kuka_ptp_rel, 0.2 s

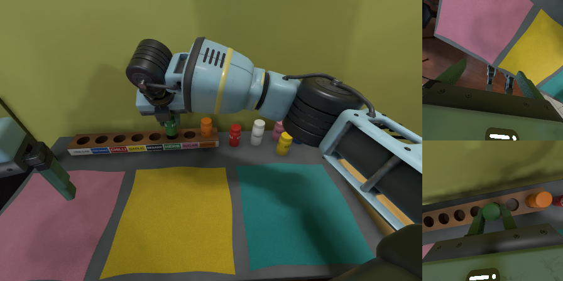R joints 120 12 -79 73 -119 93 -107, 669 -68 94, 40 -11 -91, -26 -96 1, 33. L joints 142 44 -88 116 -71 97 -106, 438 176 179, 0 0 -100, 0 -100 0, 110. Torso joints 318. Base. Head -20 43. Camera 220 -28 424, 69 -25 -68, -35 -94 0

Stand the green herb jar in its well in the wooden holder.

R: PTP_REL {A1 -0.25, A2 -0.37, A3 -0.25, A4 -1.45, A5 -0.23, A6 -0.88, A7 -0.80}
R: GRIP(27.5)
